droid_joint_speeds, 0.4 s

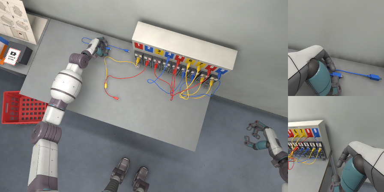R joints 39 71 -35 97 99 -49 19, 651 -403 263, -9 59 -80, 100 5 -7, 13, tips 24 35 133, 26 82 135, 9 55 93. L joints 36 38 -19 57 59 -33 28, 825 508 1, 33 -50 -80, -84 -54 -1, 4, tips 25 -43 134, 26 -81 135, 9 -54 93. Torso joints 566. Base. Camera 463 57 1286, 14 7 -99, 43 -90 -1

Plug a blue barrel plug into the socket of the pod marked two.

[0.00, 0.00, 0.00, 0.00, 0.00, 0.00, 0.00, 0.89, 0.000, 0.000, 0.000, 0.000, 0.000, 0.000, 0.000, 0.000, 0.000, 0.00, 0.00, 0.00, 0.00, 0.00, 0.00, 0.00, 0.99, 0.000, -0.008, 0.000, 0.000, 0.000, 0.000, 0.000, 0.000, 0.000, 0.000, 0.000, 0.000, 0.000]
